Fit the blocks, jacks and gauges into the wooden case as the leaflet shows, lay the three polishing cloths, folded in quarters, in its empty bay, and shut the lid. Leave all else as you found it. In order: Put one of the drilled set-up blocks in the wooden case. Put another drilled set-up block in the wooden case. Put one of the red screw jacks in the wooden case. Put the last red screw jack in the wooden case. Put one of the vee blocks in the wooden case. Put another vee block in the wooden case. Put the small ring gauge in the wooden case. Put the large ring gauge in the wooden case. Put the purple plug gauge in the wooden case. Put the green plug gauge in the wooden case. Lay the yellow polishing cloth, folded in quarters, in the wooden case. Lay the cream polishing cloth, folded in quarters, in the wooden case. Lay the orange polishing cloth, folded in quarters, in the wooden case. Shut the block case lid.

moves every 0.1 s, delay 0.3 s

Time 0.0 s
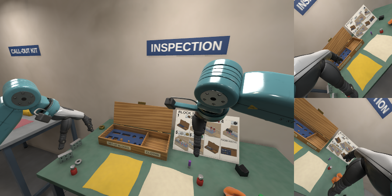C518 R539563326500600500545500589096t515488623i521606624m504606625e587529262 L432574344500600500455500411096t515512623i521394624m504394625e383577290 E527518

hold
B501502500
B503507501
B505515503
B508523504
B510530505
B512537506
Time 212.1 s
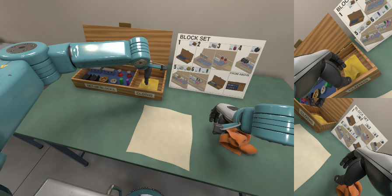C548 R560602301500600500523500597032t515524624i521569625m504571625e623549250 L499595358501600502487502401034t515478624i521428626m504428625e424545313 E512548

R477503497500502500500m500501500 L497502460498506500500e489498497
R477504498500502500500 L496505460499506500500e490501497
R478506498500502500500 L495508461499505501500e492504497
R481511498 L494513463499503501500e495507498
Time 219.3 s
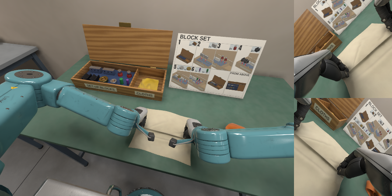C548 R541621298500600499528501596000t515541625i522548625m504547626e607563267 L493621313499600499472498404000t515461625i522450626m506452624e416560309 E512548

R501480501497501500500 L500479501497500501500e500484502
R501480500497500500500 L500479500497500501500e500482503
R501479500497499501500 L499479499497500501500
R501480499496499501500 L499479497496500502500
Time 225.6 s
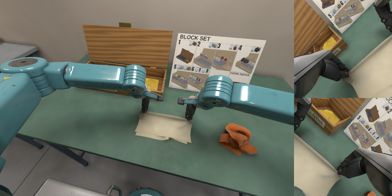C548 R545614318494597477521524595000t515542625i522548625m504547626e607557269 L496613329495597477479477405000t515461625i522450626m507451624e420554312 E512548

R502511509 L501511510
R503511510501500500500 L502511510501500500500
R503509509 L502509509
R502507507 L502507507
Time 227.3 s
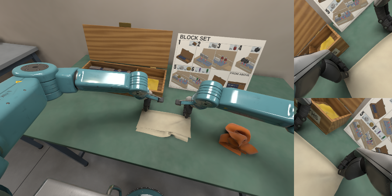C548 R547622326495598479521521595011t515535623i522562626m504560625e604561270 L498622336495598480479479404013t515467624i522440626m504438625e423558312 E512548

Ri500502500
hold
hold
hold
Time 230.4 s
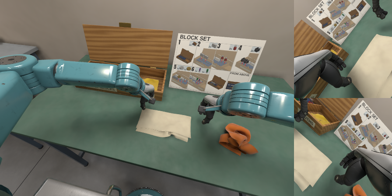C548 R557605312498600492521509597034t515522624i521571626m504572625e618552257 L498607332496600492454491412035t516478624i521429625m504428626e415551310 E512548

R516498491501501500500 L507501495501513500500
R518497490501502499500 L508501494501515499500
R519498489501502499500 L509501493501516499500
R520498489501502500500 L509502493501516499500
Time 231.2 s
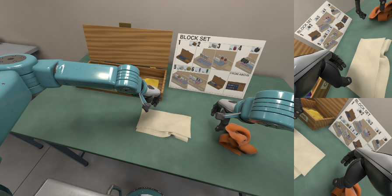C548 R570603305498600495525506597056t515511624i521582626m504582625e627550243 L504608328495600496426494433035t516478624i521429625m504428626e415551310 E512548

R520498489501502499500 L510501494500516499500
R520498489501502500500 L509501494500516499500
R520498489501502500500 L508502494500516499500e504497502
R519497489501502500500 L509502493500516499500e505497502
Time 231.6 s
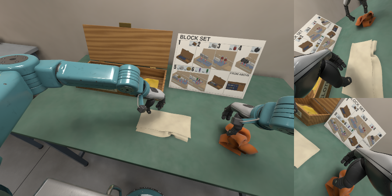C548 R578602301499600496528504596056t515511624i521582626m504582625e630549232 L508609325496600498412496453035t516478624i521429625m504428626e417551311 E512548

R519497489500502499500 L509501493500516499500e506499502
R520497489500502499500 L509501493500516498500e507501502
R520498489501502500500 L509502494500516498500
R520498489501502500500 L509502494500516499500
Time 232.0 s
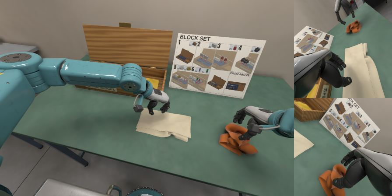C548 R586601296499600497531503595056t515511624i521582626m504582625e632547221 L512609322497600499403497475035t516478624i521429625m504428626e419550312 E512548

R520498489501502499500 L509501493500516499500
R519497489501502499500 L509502493500516499500
R519497489501502500500 L509509494500516499500
R519497489501502500500 L508517495500514499500
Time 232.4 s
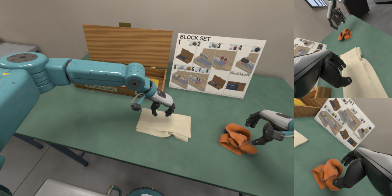C548 R595600291499600498534502594056t515511624i521582626m504582625e633545210 L516610319499600500400499498035t516478624i521429625m504428626e422551312 E512548

R517498491501502500500 L505522496500509499500
R513499493500502500500 L501524499
R508499495 L500519500
R505499497 L500512500
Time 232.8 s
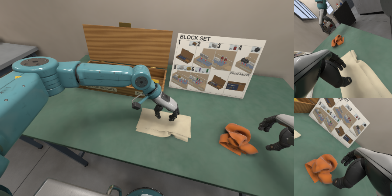C548 R603599287500600500536500593056t515511624i521582626m504582625e632543200 L520615317500600500402500520035t516478624i521429625m504428626e427556313 E512548

hold
L500502500
Le501496501
hold
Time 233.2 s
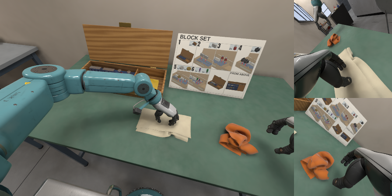C548 R606598285500600500538500593056t515511624i521582626m504582625e631542197 L520622316501600500402501521035t516478624i521429625m504428626e427560312 E512548

hold
hold
hold
L500502500
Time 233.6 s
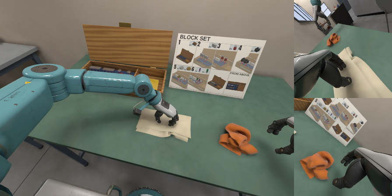C548 R606598285500600500538500593056t515511624i521582626m504582625e631542197 L520622316501600500402501521035t516478624i521429625m504428626e428559312 E512548

L500504500
L500504500
L499504500
L499505500
Lt499499500
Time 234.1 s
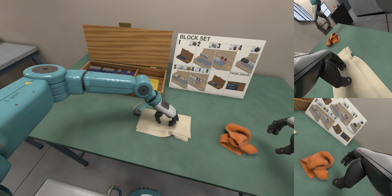C548 R606598285500600500538500593056t515511624i521582626m504582625e631542197 L520623316501600500402501521035t516478624i521429625m504429625e428559312 E512548

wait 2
Lt500495500i500505500m500505500
hold
L499504501i500505500m500505500
Lt500496500i500505500m500505500
L499503500t500496500i500505500m500505500
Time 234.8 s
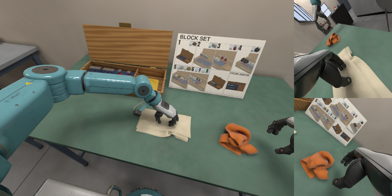C548 R606598285500600500538500593056t515511624i521582626m504582625e631542197 L520623317501600500402501521031t515476624i521431625m504431625e428560312 E512548

Lt500496500i500505500m500505500
L499504500t500495500i500505500m500505500
Li500505500m500505500
Lt500495500i500505500m500505500
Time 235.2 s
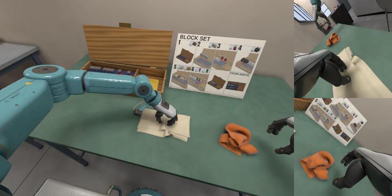C548 R606598285500600500538500593056t515511624i521582626m504582625e631542197 L520623317501600500402501521021t515473624i521437625m504437625e428560312 E512548

Lt500495500i500506500m500505500
Lt500495500i500506500m500505500
Lt500495500i500506500m500505500
Lt500494500i500507499m500506500
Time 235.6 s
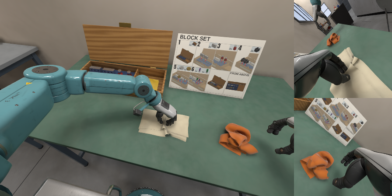C548 R606598285500600500538500593056t515511624i521582626m504582625e631542197 L520623317501600500402501521010t515468624i521442626m504443625e428560312 E512548

Lt500493499i500508498m500506499
Lt500497499m500506499
Lt502485495i499509496m500505497
Lt504472489i498517492m501509495
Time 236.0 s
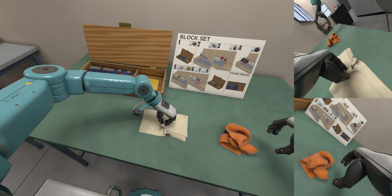C548 R606598285500600500538500593056t515511624i521582626m504582625e631542197 L520623317501600500402501521003t514466625i521448626m504448626e428560312 E512548

Lt506460480i497524487m501512492
L499504500
hold
Lm501510494
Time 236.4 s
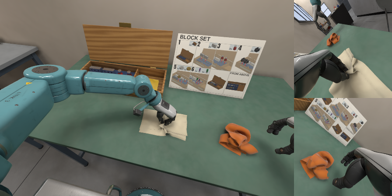C548 R606598285500600500538500593056t515511624i521582626m504582625e631542197 L520623317501600500402501521000t513464625i520449625m505450625e428560312 E512548

Lm502510494
Li497525487
Lm503510495
hold
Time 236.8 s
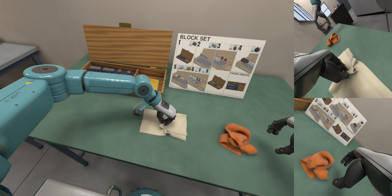C548 R606598285500600500538500593056t515511624i521582626m504582625e631542197 L520623317501600500402501521000t514463625i521449626m502452624e428559312 E512548

L499504500
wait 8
L500500500
L499498500
L499494500
L500487500
L500481500
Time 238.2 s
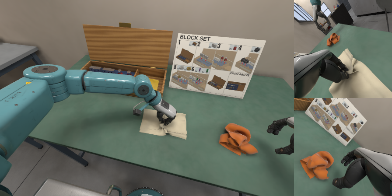C548 R606598285500600500538500593056t515511624i521582626m504582625e631542197 L520622316500600500402500521000t514464625i521450625m502452624e428559312 E512548

L500479500
L500478500
L501477500
L500477500
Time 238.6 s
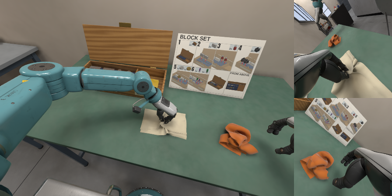C548 R606598285500600500538500593056t515511624i521582626m504582625e631542197 L520616316501600500402501521000t514464625i521450625m502452624e427556313 E512548

L500478501
L500477501e501484502
L500478500
L500478500
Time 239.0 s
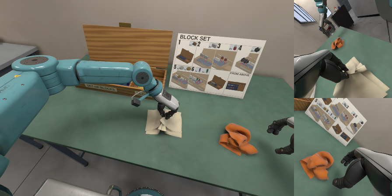C548 R606598285500600500538500593056t515511624i521582626m504582625e631542197 L520607316501600500402501521000t514464625i521450625m502452624e426551313 E512548

L500477500
L500477500
L500478500
L500482500
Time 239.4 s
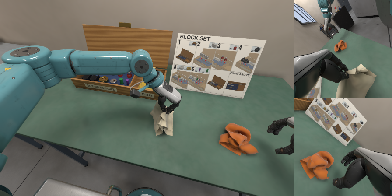C548 R606598285500600500538500593056t515511624i521582626m504582625e631542197 L520597317501600500402501521000t514464625i521450625m502452624e426545314 E512548

L500485500
L501490500
L501494500
hold
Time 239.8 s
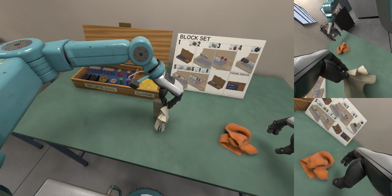C548 R606598285500600500538500593056t515511624i521582626m504582625e631542197 L520588317501600500402501521000t514464625i521450625m502452624e426542314 E512548

hold
hold
hold
hold
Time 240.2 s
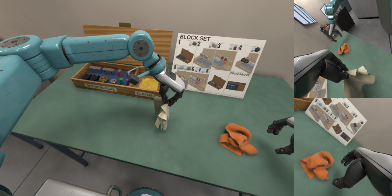C548 R606598285500600500538500593056t515511624i521582626m504582625e631542197 L520586316501600500402501521000t514464625i521450625m502452624e426541314 E512548

hold
hold
L499500501500499500500
L498499502500497500500
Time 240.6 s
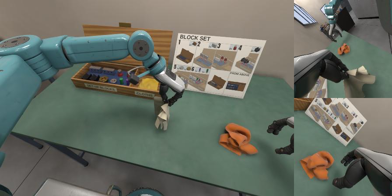C548 R606598285500600500538500593056t515511624i521582626m504582625e631542197 L520586317501600500402501521000t514464625i521450625m502452624e426541314 E512548

L496499503500494500500
L494499504500491500500
L493499505500489500500
L492499506500487500500e490491497
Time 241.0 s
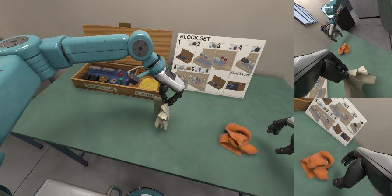C548 R606598285500600500538500593056t515511624i521582626m504582625e631542197 L519586317501600500402501518000t514464625i521450625m502452624e425541313 E512548

L492500506500487501500
L492499507500486500500
L492499506500486500500
L491498507500486500500
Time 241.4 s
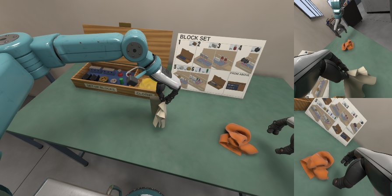C548 R606598285500600500538500593056t515511624i521582626m504582625e631542197 L516586319500600500400500501000t514464625i521450625m502452624e420538312 E512548

L491499507500487500500
L492499506500487500500
L492499506500486500500m503510494
L492499506500486501500
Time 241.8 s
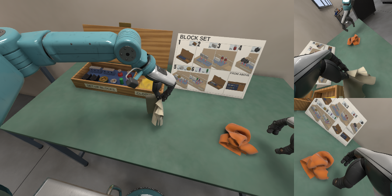C548 R606598285500600500538500593056t515511624i521582626m504582625e631542197 L513585322500600500402500481000t513464625i521450625m502452624e416536311 E512548

L492499507500486501500
L492499507500486500500t507462481
L491499506500486500500e494493497
L491499506500487500500e497495498
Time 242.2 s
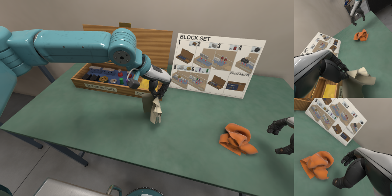C548 R606598285500600500538500593056t515511624i521582626m504582625e631542197 L509585325500600500408500461000t513463625i521450625m502452624e414535310 E512548

L492498506501487500500e496495498
L492499507500486500500e499498499
L492499507500486500500
L492499506500486501500
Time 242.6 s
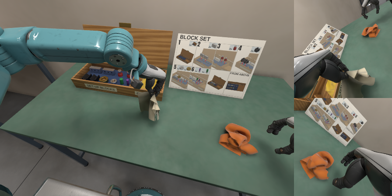C548 R606598285500600500538500593056t515511624i521582626m504582625e631542197 L505584328500600500417500444000t513463625i521450625m502452624e412533309 E512548

L492499506500486501500
L492499506500487500500
L491499506500487500500
R500500500 L491499507500486500500
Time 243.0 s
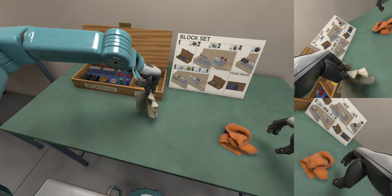C548 R606598285500600500538500593056t515511624i521582626m504582625e631542197 L502584330500600500431500428000t512463624i521450625m502452625e412532309 E512548

L492499507500486500500
L493499507500486501500
L493499509501487501500
L494500512501487500500e504496501
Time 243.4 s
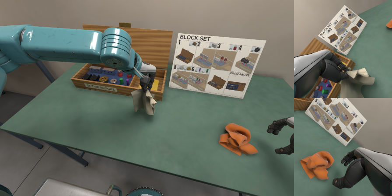C548 R606598285500600500538500593056t515511624i521582626m504582625e631542197 L498583333500600500447500415000t512463624i521451625m502451625e412532309 E512548

L496500517500487500500
L498501521500489500500
L501502523500492500500
L503502524500494500500
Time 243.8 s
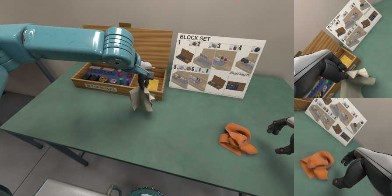C548 R606598285500600500538500593056t515511624i521582626m504582625e631542197 L496583338500600500464500407000t512462624i521451625m502451625e414531309 E512548

L505503524500496500500
L505504524500497500500
L505506524
L505507523501499500500e510502503
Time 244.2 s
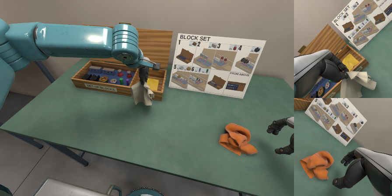C548 R606598285500600500538500593056t515511624i521582626m504582625e631542197 L496584348500600500475500403000t512462624i521451625m502451625e418532311 E512548

L505509523
L505509523
L505510522
L504510522
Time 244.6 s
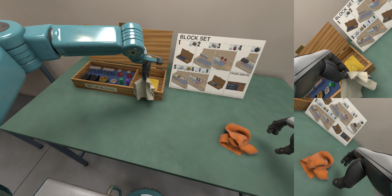C548 R606598285500600500538500593056t515511624i521582626m504582625e631542197 L498587358500600500478500402000t512462624i521451625m502451625e423534313 E512548

L504512521
L505514520
L504516518502500500500
L504517517
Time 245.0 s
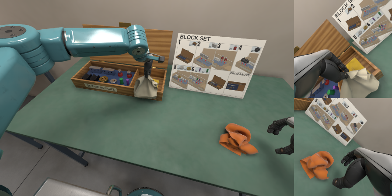C548 R606598285500600500538500593056t515511624i521582626m504582625e631542197 L500591367499600500478500402000t512462624i521451625m502451625e428537314 E512548

L503518517502500499500
L504518516
L503516513e512507501
L503512510502500500500
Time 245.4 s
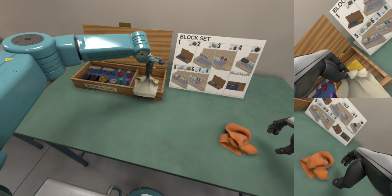C548 R606598285500600500538500593056t515511624i521582626m504582625e631542197 L502598375499600501478501403000t512462624i521451625m502451625e434542315 E512548

L501507507
L501505504
L500502503
hold
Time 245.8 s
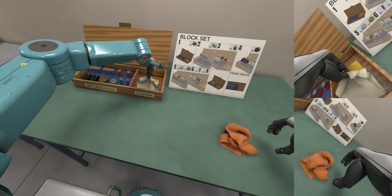C548 R606598285500600500538500593056t515511624i521582626m504582625e631542197 L503604380500600503478503403000t512462624i521451625m502451625e437545315 E512548

hold
hold
hold
L500501501500499500500
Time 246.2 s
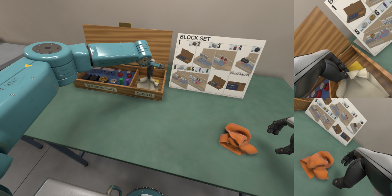C548 R606598285500600500538500593056t515511624i521582626m504582625e631542197 L504605381500600504478504403000t512462624i521451625m502451625e438545315 E512548

L500502502
L501505504499498500500
L501507505499497500500
L502509506500497499500
L501509508500496499500
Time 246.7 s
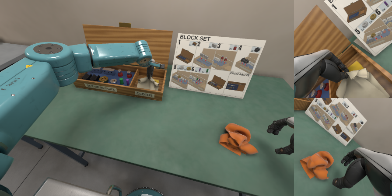C548 R606598285500600500538500593056t515511624i521582626m504582625e631542197 L504606382500600503480503402000t512462624i521451625m502451625e439546315 E512548

L501510509499496500500
L502510509499496500500
L502511509500496500500
L501510509500496500500
